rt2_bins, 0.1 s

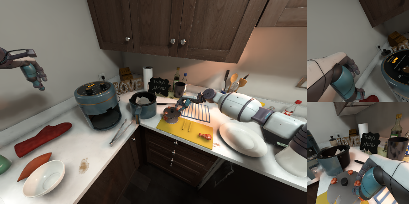R 784 -203 1012, -23 60 -76, 94 35 0, 9, tips 22 37 153, 24 78 155, 9 54 84. L 599 549 1330, 21 13 -97, -82 -51 -25, 49, tips 22 -23 153, 30 -93 154, 6 -93 154. Base. Head 0 36. Camera 139 0 1547, 81 0 -59, 0 -100 0

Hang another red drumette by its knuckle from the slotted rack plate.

0 128 128 129 128 128 128 237 128 127 128 128 129 128 128 128 128 128 128 128 128 128 128 150 128 128 128 128 128 128 128 128 128 128 128 128 128 128
